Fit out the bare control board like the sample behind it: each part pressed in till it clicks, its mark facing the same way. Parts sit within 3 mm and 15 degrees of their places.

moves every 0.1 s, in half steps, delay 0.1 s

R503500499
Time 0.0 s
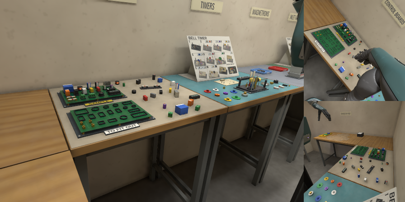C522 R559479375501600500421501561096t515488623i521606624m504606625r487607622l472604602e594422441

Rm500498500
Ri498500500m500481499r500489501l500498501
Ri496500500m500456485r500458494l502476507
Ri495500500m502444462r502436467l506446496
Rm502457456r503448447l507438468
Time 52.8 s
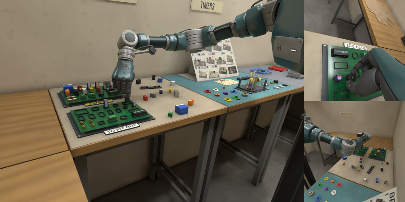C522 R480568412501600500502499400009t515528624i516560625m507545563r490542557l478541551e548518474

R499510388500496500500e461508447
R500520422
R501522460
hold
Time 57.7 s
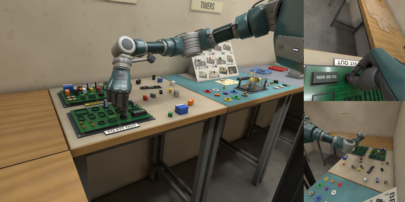C522 R480571395499600498504498400000t514540625i516553626m507544569r490541562l479540556e543521465

R506494499500500500500t501498499i500502499m500500502r500500502l500500501
R516480501t501489500i499511500m500500504l500500502e510488521
R534468506499504502500t500485500i498516500m500500504l500499503
R570472518500510500500t500488500i499514499r500500502l500500502
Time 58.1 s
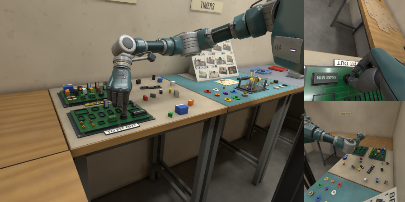C522 R482568396499600498503498400004t515532624i516560626m507544573r490541564l479539558e545520469

R599486529500516500500
R618498537501520498500l500500501
R622502537501524498500r500499501
R622516534501522498500e600484573
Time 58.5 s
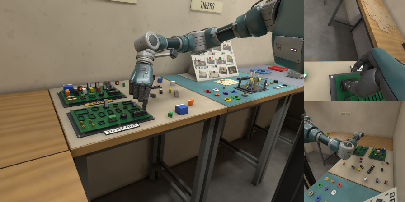C522 R504567404499600499490499401015t515526624i515568625m507544574r490541565l478539560e562519486

R612532531499518497500e595484560
R585536521499512497500
R551530513
R524518504501502498500
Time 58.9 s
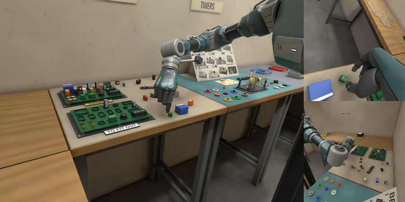C522 R522573409500600499480499402015t515526624i515568625m507544574r490540566l478539560e577516495

hold
hold
hold
R501512498500504500500t500505500i500496500
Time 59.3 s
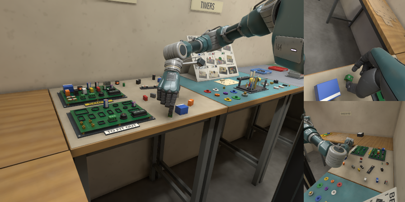C522 R522574409501600499480499402015t515526624i515568625m507544574r490540566l478539560e578517495

R501522498500508500500
R501520498500508500500i500496500
Rt500504500i500495500
Rt500503500
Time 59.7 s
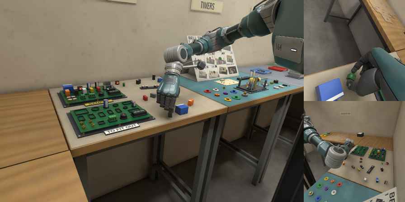C522 R522577409501600499475499403007t515531624i515563625m507544574r490540566l478539560e579518495

R502500497t500503500i500495500
Rt500504500i501495500
Ri501495500
Rt500504499i501496499
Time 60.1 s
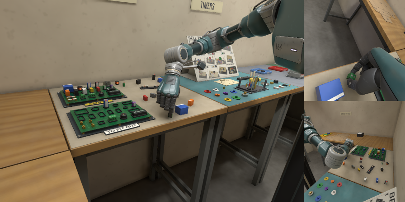C522 R522577409501600499475499403003t515533625i516559626m507544574r490540566l478539560e579518495

Rt501509497i501491496m500500497r500500498l501500498
R501500498t501514495i502486494r500500497
Ri502487495m500500497l501500497
Rt501514495i502486495m500500497r500500497l501500497
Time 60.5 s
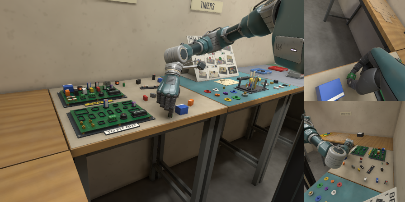C522 R522577409501600499476499403002t515534624i516558625m507544571r490540563l479539558e579518495

R498488496500506500500m500500497r500500497
R493468493500514500500m500500497l500500498
R477446487500534500500m500500497r500500497l500500498
R457430478500560500500
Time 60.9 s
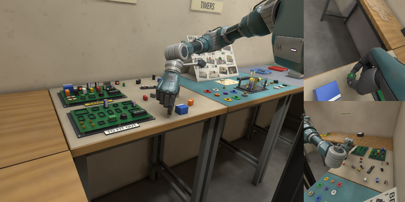C522 R520572408501600499465499406002t515535624i516558625m507544568r491540560l479539555e578516495

R438438470500578500500m500500497r499501497l500501498
R424462463500588500500
R418488461500590500500m500500497l500501498
R415498461502590501500
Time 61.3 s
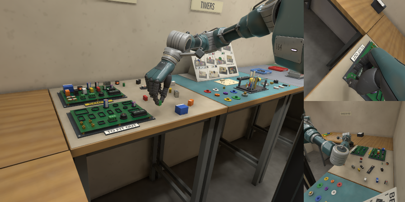C522 R506563402501600499420500440002t515535624i516558625m507544565r490541558l479540553e568522488

R415500461502590501500m500501498r500501499l500501499
R415500461502592501500e417544402
R415502461500592500500e417534390
R417502463502590501500t502513496r500501499l500501499e420526380
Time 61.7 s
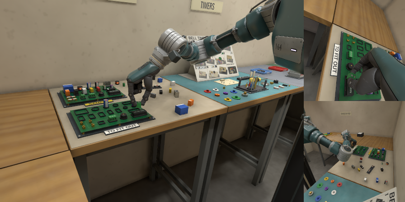C522 R488563395501600499400501498002t515535624i516558625m507545563r490541557l478541552e552531469

R418502461502590501500e425518372
R418502461502590501500e430504365
R421508463502590501500
R429524469503588499500
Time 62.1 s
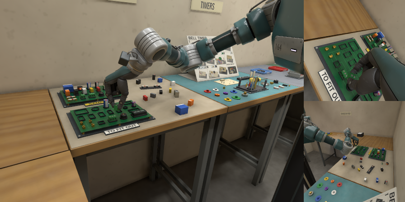C522 R471563387500600498418500557002t515534624i516558625m507545563r490542556l478542551e538532442

R448536474503574499500
R470540484500550500500
R488532492500528500500
hold
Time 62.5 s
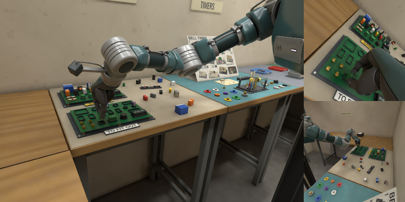C522 R463570384500600499446501584002t515534624i516558625m507545563r490542556l478542551e534532424

hold
hold
hold
R502504501502502501500
R503510502501504503500
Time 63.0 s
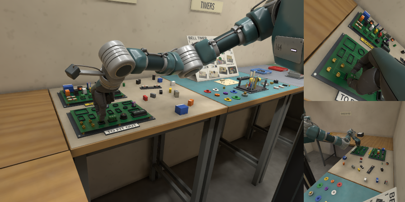C522 R463571384500600499447500585002t515534624i516558625m507545563r490542556l478542551e534532424

R502512501
R503512499
R501510498
R503508499
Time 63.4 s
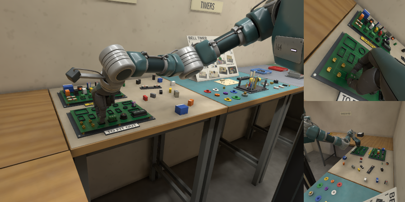C522 R463574384499600499448500586002t515534624i516558625m507545563r490542556l478542551e535533424

R503504499
hold
hold
R503508499t503524490i504476489m500499501r500501501l501499501
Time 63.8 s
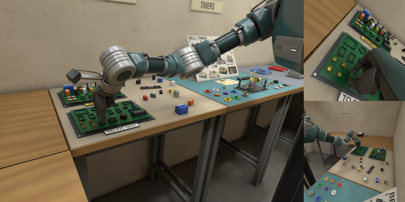C522 R463574384498600499448500586002t515535624i516558625m507545563r490542556l478542551e535533424

R503512499t505537480i508464479
R504520501t506541477i509461475
R504526501i507460474r500500499
R506530502501500498500m500501499l500501499
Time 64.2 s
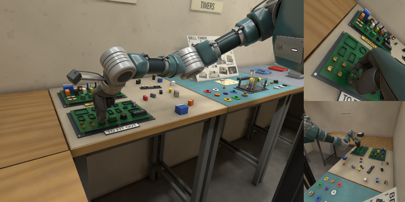C522 R463574384497600499448499585000t515536623i516558625m507544564r490543557l478541552e536534423

R506534502t506540477
hold
hold
hold
R503522502499500497500t503521491i504477490
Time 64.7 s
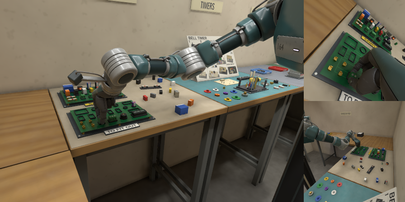C522 R463574384496600500448498585000t515537623i516559625m507545563r490543556l478542551e536534423

R503512499t501500500i500499500e500500507
R501504498500500500500t500499500i500501500
R501496498t500499500i500502500
R503474499t500499500i500502500
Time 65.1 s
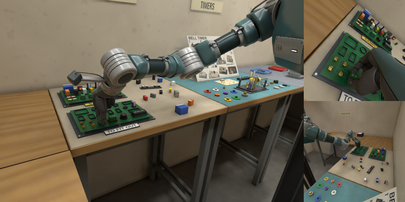C522 R463575384497600500448499585004t514534624i516560625m507545563r490543556l478542551e535534424

R503452509t501499500i500503500
R501440544t501491500i500508500m500498503r500500503l500499503
R497444585500498500500t500488500i499511500m500499503r500499504
R493462621500494500500m499499508r500498507l501498506e512488600
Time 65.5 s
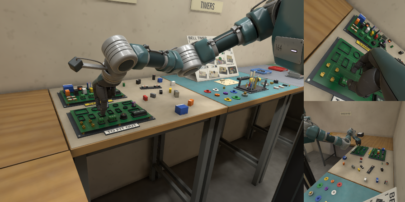C522 R463565392496600499448498585014t515527624i516568625m507544565r490542558l478541553e535531432

R493484638500492500500t500494500m499499507l500499504e524490611
R494498644501490498500m499500506r500500504l500500503e536492611
R494500641501486498500t500499501m500499503r500500502l500500502e540492605
R492498640501482498500m500500502r500500502e545488601
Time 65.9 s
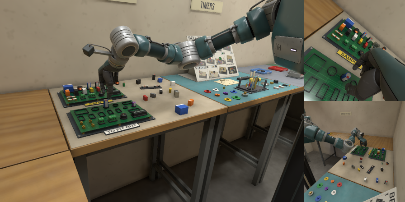C522 R461563421497600499441499581022t515521624i515573625m506543572r490541564l478540557e541529454

R492498642501480498500m500500502e548482596
R492498642501480498500r500500502l500500501e551478588
R494498641501480498500m500501501
R494498641501480498500
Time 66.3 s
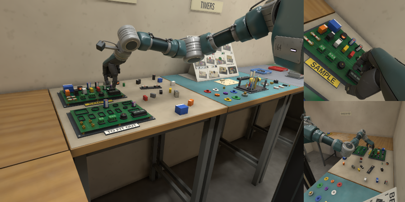C522 R458563450498600499431499572022t515521624i515573625m506543574r490541566l478540559e551525472

R492498642500482500500l501499501
R492500642500484500500
R494506641500486500500e527474538
R492528640502490501500
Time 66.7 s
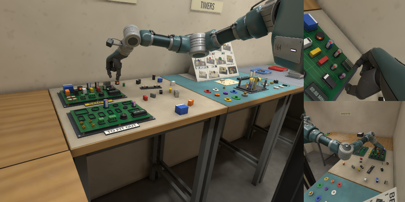C522 R456563479499600499423500563022t515521624i515573625m506544574r490541566l479539560e559521482

R494550634502494501500
R497556600
R499542562
R500522524
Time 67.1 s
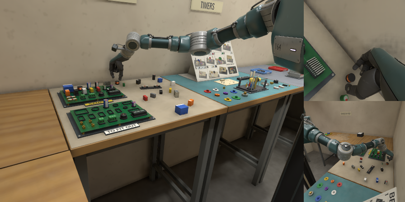C522 R455573501499600499421500561022t515521624i515573625m506544574r490541566l479539560e559520483

hold
hold
R502498497
hold
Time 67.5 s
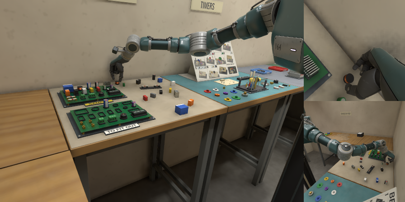C522 R455574502499600499421500561022t515521624i515573625m506544574r490541566l479539560e559521483

R501506498t500505500i500496500
R502518497501500498500
R502522497t500505500i500496500
Rt500505500i500496500
Rt500504500i500496500
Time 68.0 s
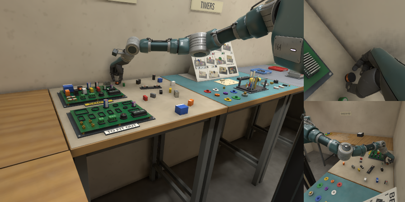C522 R455577502500600499421500561016t515526624i515569625m506544574r490541566l479539560e559522481

Rt500505500i500496500
R502498497t500504500i500496500
Rt500504500i500495500
Rt500503499i500497499
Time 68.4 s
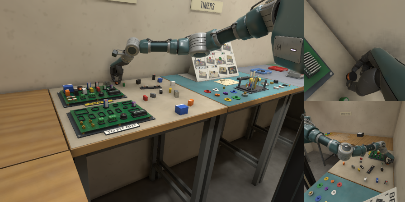C522 R455577502500600500421500561010t515530625i515566626m506544574r490541566l479539560e559522481

Rt501508497i501492497m500500498r500500498l500500498
Rt501513496i502487496m500500497r500500497
Rt501514496l501500497
Rm500500497r500500497
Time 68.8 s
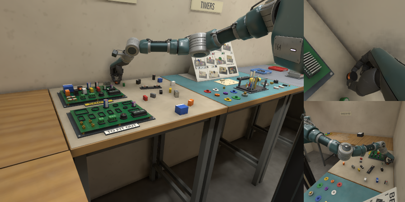C522 R455577502500600499421500561007t515532624i516564625m506544572r490541564l479539558e559522481

Ri502488496m500500497r500500497l501501497
Rm500500497
R504496498m500500497r499500497l500500498
Rm500500497l500500498
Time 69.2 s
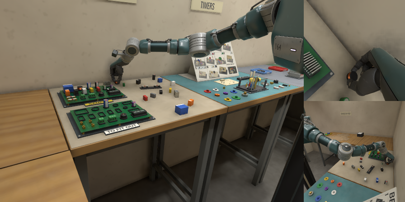C522 R455577502500600499421500561007t515532624i516563625m506544569r491541561l479540555e559522481

Rm500500497r500500497l500500498
hold
Rm500500497r500501498l500501498
hold
R502494494
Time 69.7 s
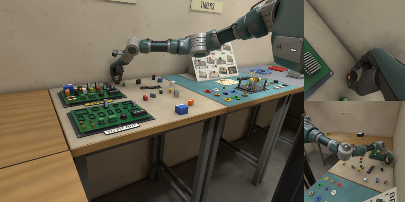C522 R455577502500600499421500561007t515532624i516563625m506544564r490541558l479540552e559522482

R501474477m500501499r500501499l500501499
R498450453
R496430410500498500500
R495430373500496500500r499501499e489490495
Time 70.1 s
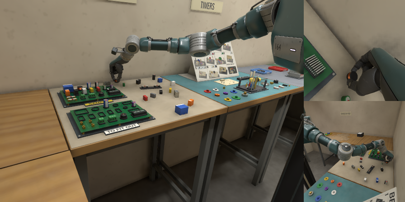C522 R455571496499600499421500561007t515532624i516563625m506545563r490542557l478542551e559521482

R495452351500492500500
R494480349500490500500
R495498347498488499500
R494500349498488499500
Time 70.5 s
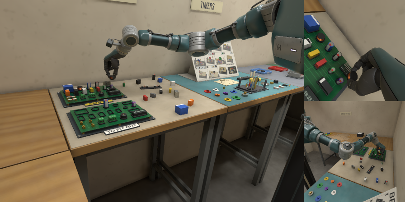C522 R453563467499600500418499557007t515532624i516563625m506545563r490543556l478542551e554523477

R494500349500488500500e458514447
R494498349500488500500e455510442
R494498349500488500500e453508434
R495500351498490499500e454512425
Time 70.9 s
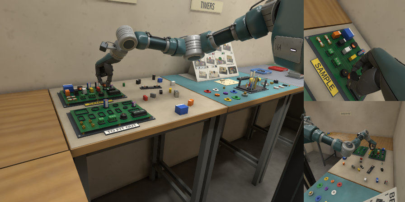C522 R452563437500600500413500550007t515532624i516563625m506545563r489543556l478542551e545525466

R497512362e458512423
R499526381
R499534424500498500500
R500534464
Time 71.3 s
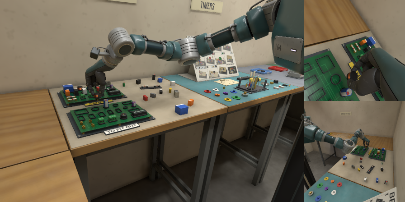C522 R451566411500600499411501546007t515532624i516563625m506545563r489543556l478542551e539528452

R502524494t502513496
hold
hold
hold
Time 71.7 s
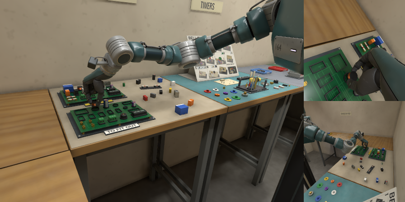C522 R451571409500600499411501546007t516532624i516564625m506545563r489543556l478542551e539530451

R499502497504500501500
R499506497510502500500
R502510497
R502510497504500501500
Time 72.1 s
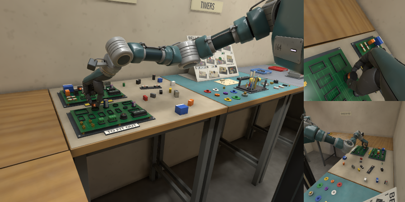C522 R451572409501600503411499546007t516532624i516564625m506545563r489543556l478542551e539529449

R503512499
R503508499
hold
hold
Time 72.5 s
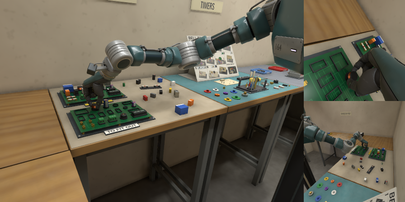C522 R451574409500600504411498546007t516532624i516564625m506545563r489543556l478542551e539530449

hold
hold
Rt501506498i501494498
R501496498t500499500i500499500
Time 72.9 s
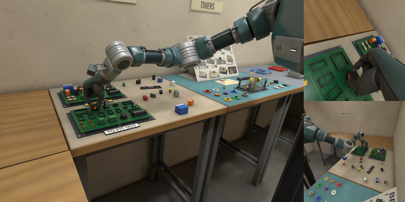C522 R451574409500600504411498546007t516532624i516564625m506545563r489543556l478542551e539530449

Ri500501500
R501494498t500498500i500501500
R501490498497500501500t500498500i500502500
R500484500496500499500t500498500i500502500
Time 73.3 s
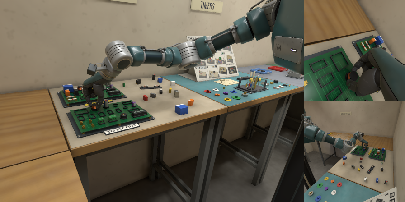C522 R451573409500600504411498546010t515530624i516566625m506545563r489543556l478542551e539530449

R501480503494500501500
R501480503494500501500t500497500m500499503r500499502l500499501
Rt500497500m500499507r501497503l501497503
R501494498t500497500m500498507r500498506l501498505
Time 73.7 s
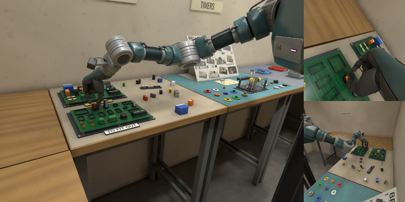C522 R451570409500600500411500546013t515528624i516568625m506544564r490542557l478541551e539529451

Ri499501500m500499507r500499504
Rm500500505r500500503l500500503
Rm500500502r500500502l500501503
Rm500501502r500500502
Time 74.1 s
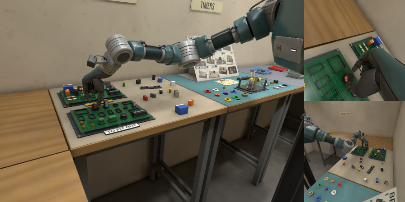C522 R451569409500600500411500546015t515526624i515569625m507543573r490540562l478539556e539529451

Rr500500502l500500502
R502500497r500500502
Rr500500502l500500501
Rr500500502l501500501
